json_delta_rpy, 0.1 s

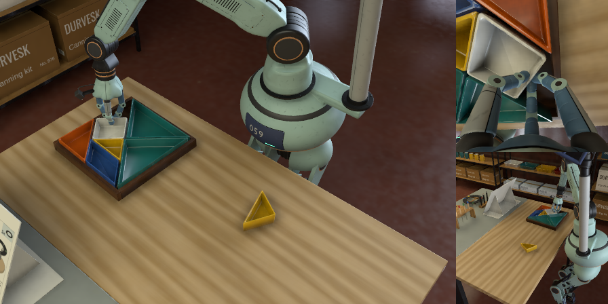R 318 -402 38, 10 7 -99, -70 -70 -13, 1, tips 0 -13 146, 4 3 147, -7 3 146. Base. Camera 1063 696 1130, -55 -46 -70, -64 77 1

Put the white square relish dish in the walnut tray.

{"arm": {"position": {"x": -0.8, "y": -0.7, "z": 1.4}, "grip": 0.05, "thumb": {"thumb_x": 0.0, "thumb_y": -2.7, "thumb_z": 0.4}, "index": {"index_x": 1.4, "index_y": 1.2, "index_z": 0.4}, "middle": {"middle_x": -1.6, "middle_y": 1.3, "middle_z": 0.4}}}
